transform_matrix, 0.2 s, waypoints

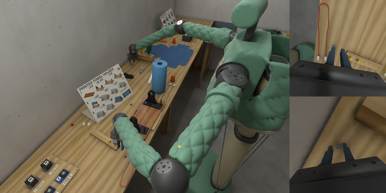R 1021 -472 39, 26 -27 -93, -72 -69 0, 32. L 553 532 122, 0 17 -99, 100 0 0, 17. Base. Camera 146 1041 1098, 32 -67 -67, -90 -43 -1
right matrix: 0.644 -0.719 0.261 1.021 -0.668 -0.695 -0.267 -0.472 0.373 -0.002 -0.928 0.039; gripper: 0.032
left matrix: -0.004 1.000 0.001 0.553 0.985 0.004 0.170 0.532 0.170 0.002 -0.985 0.122; gripper: 0.017
base: 0.000 0.000 0.000

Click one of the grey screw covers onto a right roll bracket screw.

right matrix: 0.643 -0.720 0.262 1.022 -0.667 -0.694 -0.271 -0.475 0.377 0.000 -0.926 0.024
left matrix: -0.004 1.000 0.001 0.554 0.985 0.004 0.171 0.532 0.171 0.002 -0.985 0.121
base: 0.000 0.000 -0.001
